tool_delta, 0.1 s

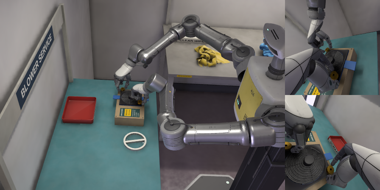R -51 1068 1293, 0 100 0, -80 0 -61, 17, tips 15 27 134, 17 75 135, 6 47 80, -11 43 71. L 52 1067 1186, 0 100 0, 73 0 -68, 18, tips 15 -27 134, 16 -75 136, 7 -47 80, -11 -44 71. Base. Camera 1162, 4 65 76, 100 -6 0

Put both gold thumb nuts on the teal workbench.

R502501499500500500501t500500500i500500500m500500500r500500500 L500500500500500500499t500500500i500500500m500500500r500500500 B500500500
